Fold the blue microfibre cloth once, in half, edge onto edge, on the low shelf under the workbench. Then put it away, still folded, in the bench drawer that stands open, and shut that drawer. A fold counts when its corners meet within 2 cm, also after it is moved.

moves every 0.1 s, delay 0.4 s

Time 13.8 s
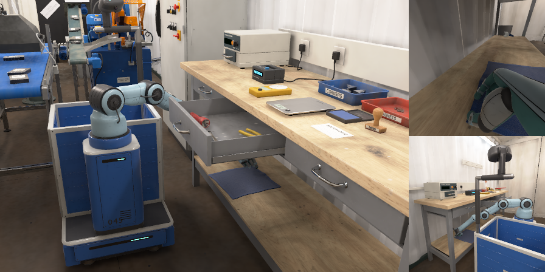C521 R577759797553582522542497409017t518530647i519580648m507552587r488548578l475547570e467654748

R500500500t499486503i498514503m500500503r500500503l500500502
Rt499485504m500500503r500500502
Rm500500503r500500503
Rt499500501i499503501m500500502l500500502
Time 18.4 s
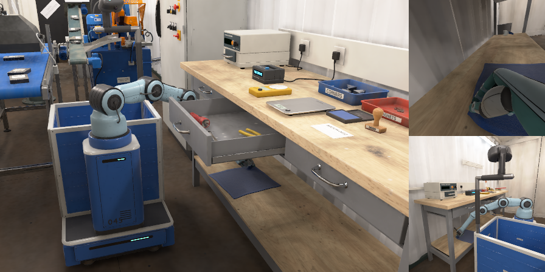C521 R572755795562573528542499409000t520549649i519567650m508553575r488551566l474550561e470638753

R451483479509501486500
R450488480508501487500
R451497479507501488500
R453504481506500489500
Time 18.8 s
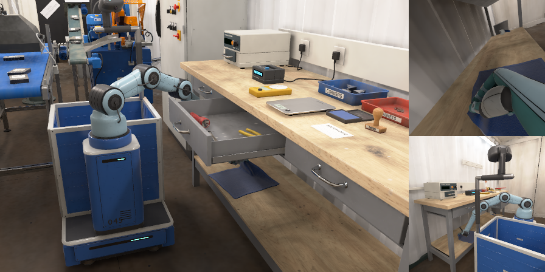C521 R560744789575555536542503409000t520549649i519567650m508553575r488551566l474550561e464624754

R456511481505501491500
R459516483504501493500
R461519484504501494500
R463521485503500495500
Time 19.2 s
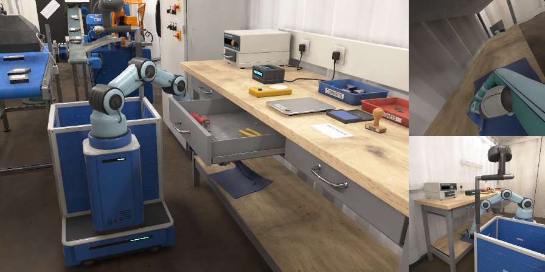C521 R543740782582540541542505410000t520549649i519567650m508553575r488551566l474550561e457618755

R465521486503500495500
R468522487502500496500
R472521488502500497500
R477519490501500498500
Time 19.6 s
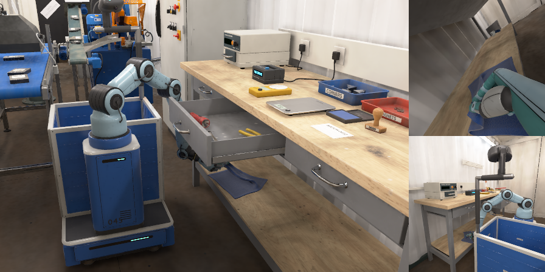C521 R529745776585530542542507410000t520549649i519567650m508553575r488551566l474550561e450624756

R482517492501500499500
R486514494
R492508496
R496503499
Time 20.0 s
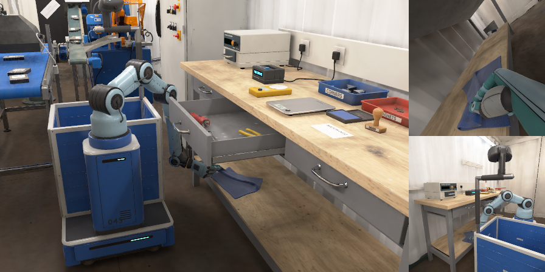C521 R518752771587525543543507410000t520549649i519567650m508553575r488551566l474550561e444632757

hold
hold
R500500500
R499500500
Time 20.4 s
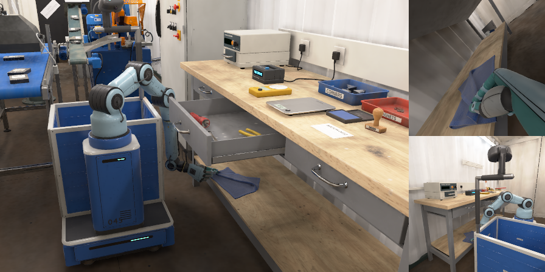C521 R514756769587525543543507410000t520549649i519567650m508553575r488551566l474550561e441637758

R496500499
R493500499
R494500499500500499500
hold
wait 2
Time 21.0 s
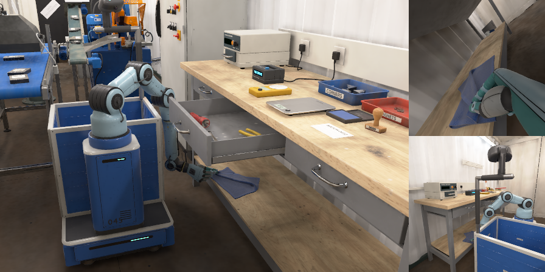C521 R513756769587525543543507410000t520549649i519567650m508553575r488551566l474550561e440637758

Rt503541479i508460478
Rt501526487i505474487m500500502r500499502l501499502
Rt499498497i501499497m500499508r500498505l501498507
Rt498480499i499516499m500497509r500497510
Rt498478500i499519500m500499509r500499506l500499504
Rt498481500i498517500m500500506l500500502
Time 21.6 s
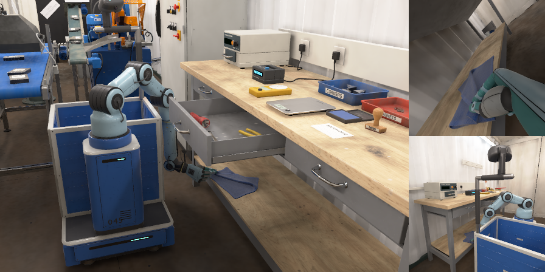C521 R512756769587524543543507410000t520549649i519567650m508553575r488551566l474550561e439637758

Rt500494500i499505500m500500503r500500503l500500502
Rm500500502
Rl500500502
Rt500501500i500499500r500500501
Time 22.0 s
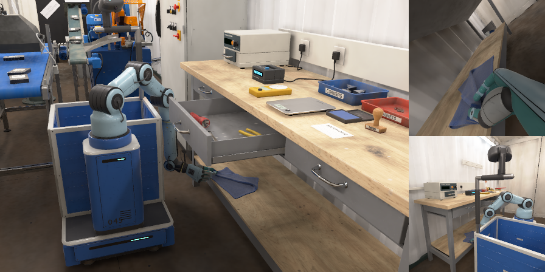C521 R512756769587524543543507410015t518533648i519580649m508551584r488548575l474548567e439637758

Rl501499501
Re504498505
Re506498509
hold
R496498498e503496510
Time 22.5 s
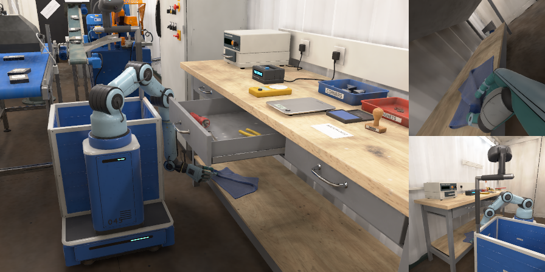C521 R512756769587524543543507410024t518527648i518585649m508551588r488548578l474547570e439637758

R488494495
R483487490498498502500
R485478484495493506500
R493470481493489509500
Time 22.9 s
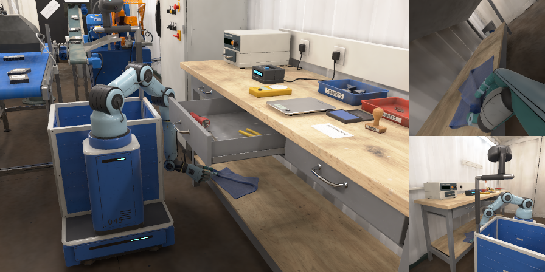C521 R512756769587524543543507410023t518527648i518585649m508551588r489548578l475547571e441637760

R500466479491487512500
R505466479490486512500
R507466480490486512500
R507471481491487511500
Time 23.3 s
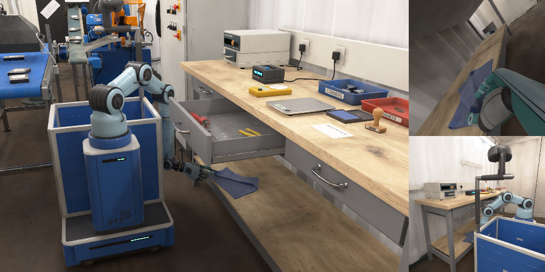C521 R507753766585527545545506411023t518527648i518585649m508551588r489548578l475547571e440631762

R505478486494490508500
R503486491496494505500
hold
hold
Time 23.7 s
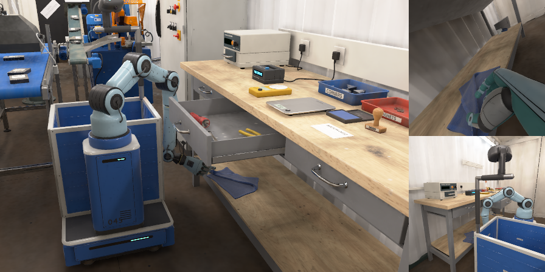C521 R507742759572544554558504419023t518527648i518585649m508551588r489548578l475547571e449611755

hold
hold
R500500500500500500500
R502501500499500500500
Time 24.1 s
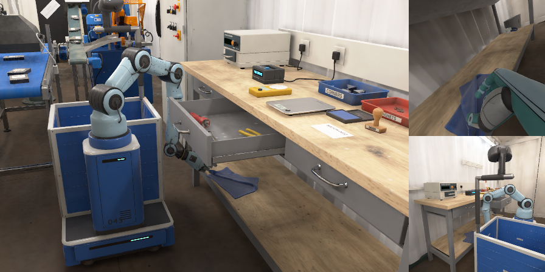C521 R508736756563553557565504424023t518527648i518585649m508551588r489548578l475547571e454600749

R504503499497500501500
R508505498495500502500
R511508497493501502500e503501493
R514510496491501503500e502502490
R517512496489501504500e502503488
R520514496487500506500e505502487
